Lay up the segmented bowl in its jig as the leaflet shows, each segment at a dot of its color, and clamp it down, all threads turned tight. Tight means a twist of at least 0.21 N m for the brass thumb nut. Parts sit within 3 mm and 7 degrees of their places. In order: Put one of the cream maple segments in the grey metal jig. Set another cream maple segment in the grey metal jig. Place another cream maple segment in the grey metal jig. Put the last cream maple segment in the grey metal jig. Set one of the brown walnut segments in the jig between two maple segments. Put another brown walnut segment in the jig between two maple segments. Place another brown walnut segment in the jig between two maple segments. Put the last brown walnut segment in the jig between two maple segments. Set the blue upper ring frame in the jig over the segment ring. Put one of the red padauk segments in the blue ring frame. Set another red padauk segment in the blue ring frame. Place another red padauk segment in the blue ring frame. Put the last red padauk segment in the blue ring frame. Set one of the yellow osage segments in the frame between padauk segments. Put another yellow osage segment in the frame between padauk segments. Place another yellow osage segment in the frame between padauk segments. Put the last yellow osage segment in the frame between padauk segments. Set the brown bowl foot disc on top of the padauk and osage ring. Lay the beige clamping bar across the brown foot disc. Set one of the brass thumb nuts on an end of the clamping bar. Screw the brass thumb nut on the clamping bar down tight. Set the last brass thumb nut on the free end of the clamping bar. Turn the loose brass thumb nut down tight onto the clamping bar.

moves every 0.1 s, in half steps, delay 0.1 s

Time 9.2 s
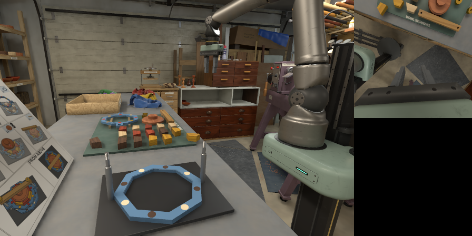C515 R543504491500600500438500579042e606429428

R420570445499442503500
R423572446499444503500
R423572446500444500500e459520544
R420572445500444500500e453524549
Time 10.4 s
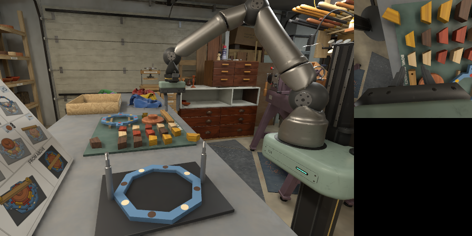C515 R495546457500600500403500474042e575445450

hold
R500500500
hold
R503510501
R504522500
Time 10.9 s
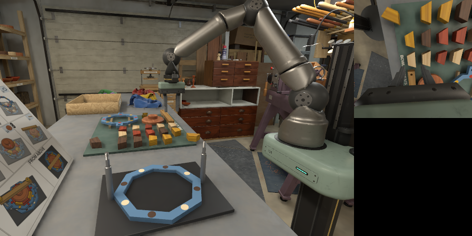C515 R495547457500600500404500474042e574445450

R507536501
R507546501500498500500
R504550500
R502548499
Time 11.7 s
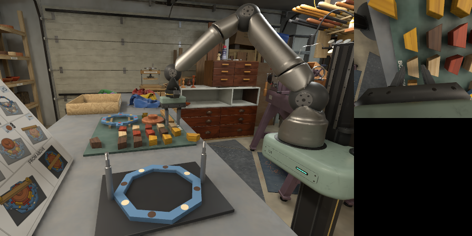C515 R496563457500600500404500473042e569450454

hold
hold
R500500500500500500476
hold
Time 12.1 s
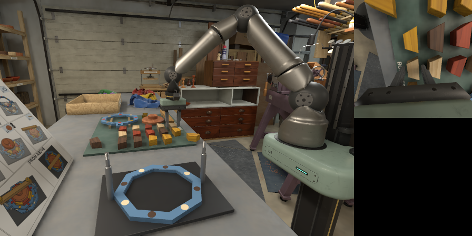C515 R496565457500600500404500473042e568451454

hold
hold
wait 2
R500484500
R498464496
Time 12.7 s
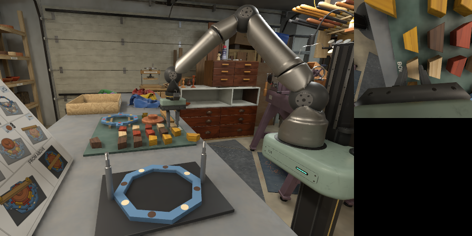C515 R496565457500600500404500473029e568451454

R491448480501498502500
R481440460500494500500
R474448431500490500500
R470462406500486500500
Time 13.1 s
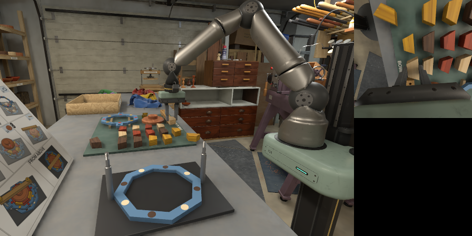C515 R494555453500600500404500471029e571447450

R472476391500486500500e480498467
R477486387500488500500
R481496385500488500500
R484500383500488500500
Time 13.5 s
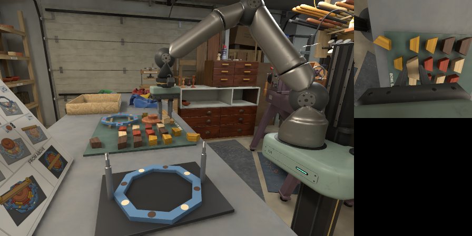C515 R488548430500600500408500462029e567446442

R486502383498490501500
R487504384498490501500
R489508383500488500500
R489510383500488500500
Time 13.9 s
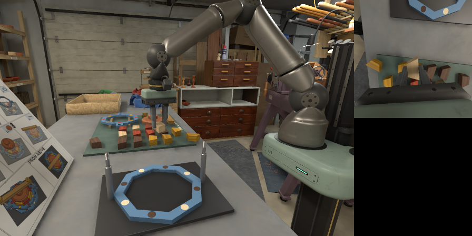C515 R485549404499600500411500454029e560448433

R490510385500490500500
R491512384500490500500
R493514384498490501500
R491514384498490501500
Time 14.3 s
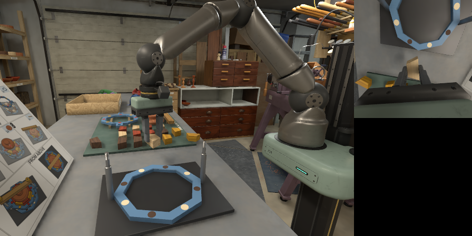C515 R483551378500600500416500446029e551453421

R492514386500490500500
R492516386500490500500e463544440
R491518393500490500500
R492520404498492501500
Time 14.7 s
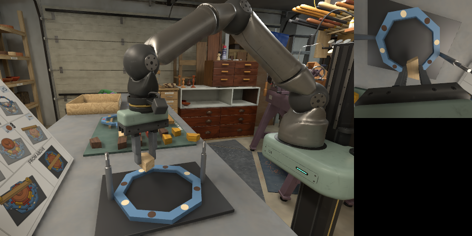C515 R481554352500600500420500440029e543461408

R494520427498494501500
R495518458
R496512482500498500500
hold
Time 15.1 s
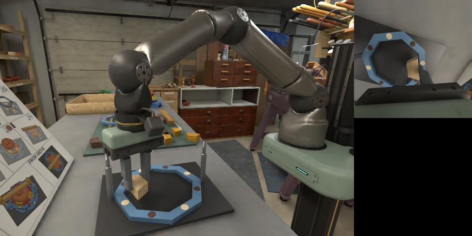C515 R479559336500600500423500436029e538469397

R500500500
hold
hold
R499504503
R499512503499500503500
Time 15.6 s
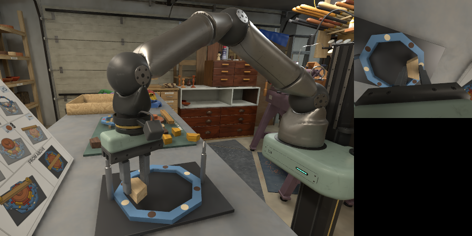C515 R479559336500600500423500436029e538470397

R499516503
R500516500
R500516500
R500514500
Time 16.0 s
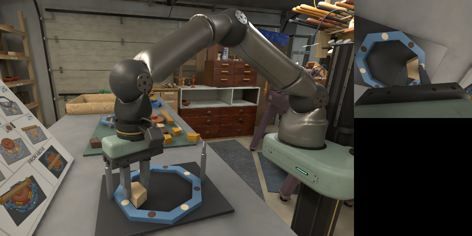C515 R479563336499600500423499436029e538470397

R500508500
R500506500
hold
hold
R500502500500500500513
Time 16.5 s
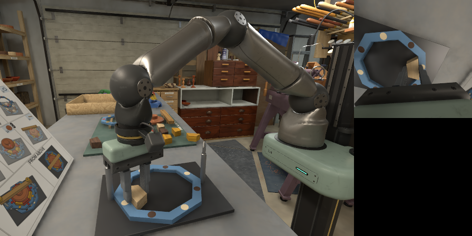C515 R479565336499600499423499436029e537471397

hold
hold
hold
R500490500
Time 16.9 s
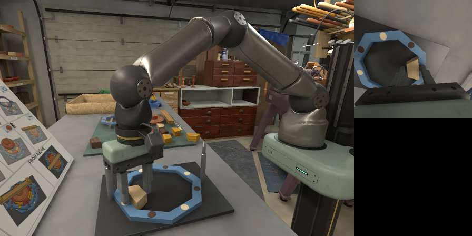C515 R479565336499600499423499436042e537471397

R500474500
R499462516500502500500
R497460546502506499500
R491466578502508499500
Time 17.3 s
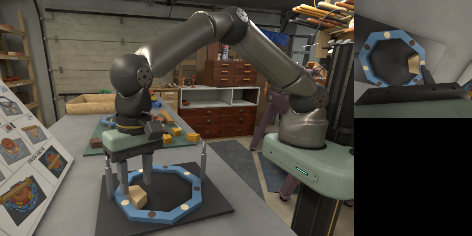C515 R479559339499600500422499437042e539469398

R480474603500510500500
R470480618500514500500
R463484622499514498500
R459488619499514498500
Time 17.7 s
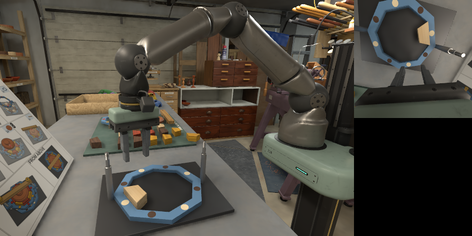C515 R474553362499600500417499444042e542462410

R455492619500514500500e499506558
R451492616500514500500e495514554
R449496615500514500500e489520547
R446498614502514499500
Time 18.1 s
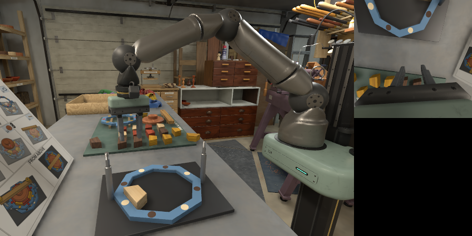C515 R464551388500600499411499453042e542463423

R446500614502514499500
R447504612500514500500
R449508606500514500500
R458516589500510500500
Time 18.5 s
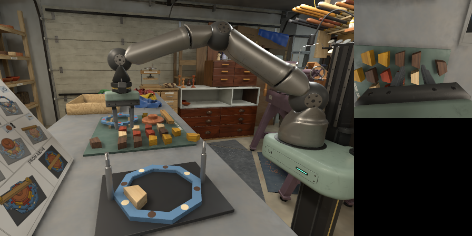C515 R452552414500600500407500463042e538470432

R473522559501506502500
R488516530501504502500
R494508512
hold
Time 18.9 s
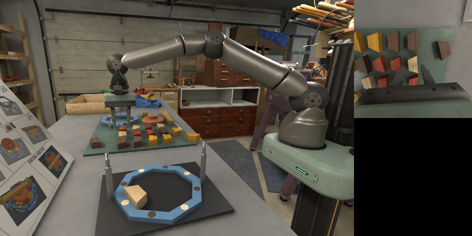C515 R447555425500600500405500468042e535478436

hold
hold
hold
R500510500
R501522502
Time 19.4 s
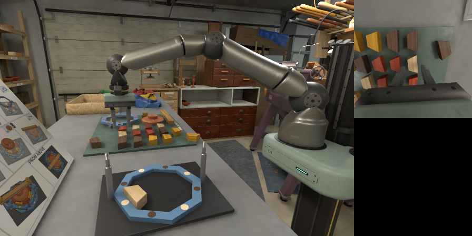C515 R447556425500600500405500468042e535478436

R501532502
R501534502
R501528502
R501522502
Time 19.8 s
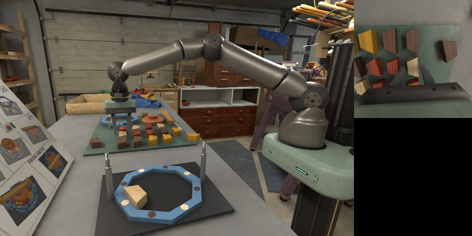C515 R447562426500600500405500468042e534480436

R500512500
R499506498
R500502500
R500502500500500500476
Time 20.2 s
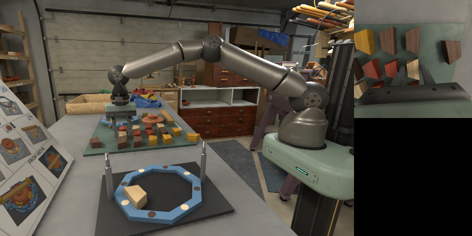C515 R447565426500600500405500468042e533481436

R500500500
hold
hold
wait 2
R500480500
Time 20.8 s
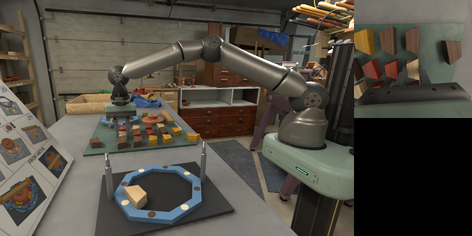C515 R447565426500600500405500468029e533481436

R501460497500504500500
R509442482500516500500
R520434459500528500500
R535442430500544500500
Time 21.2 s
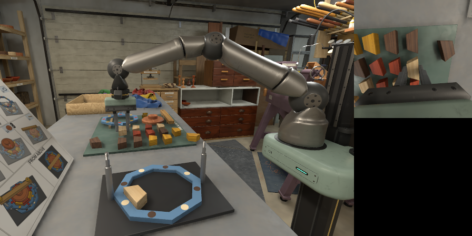C515 R448557424500600500404500473029e535477435

R547464404501556497500e529444459
R555486392501558497500
R557500387500556500500
R557508387500554500500
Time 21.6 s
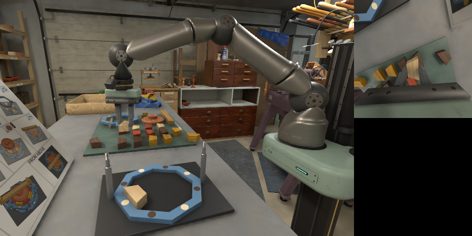C515 R457549405500600500401500511029e541465426

R556514389499552498500
R556518389500552500500
R556522389500550500500
R554526395500548500500
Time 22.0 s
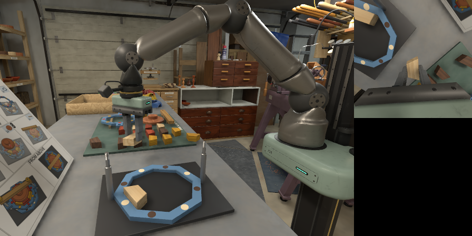C515 R470551380500600501413500550029e546457413

R546526407500544500500
R533526431498532501500
R521526457500520500500
R509516482499510498500
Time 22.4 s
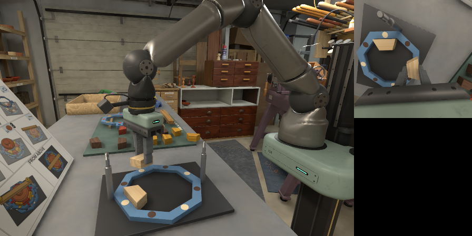C515 R480557359500600500433499574029e548456401

hold
hold
hold
R501506502501500502500
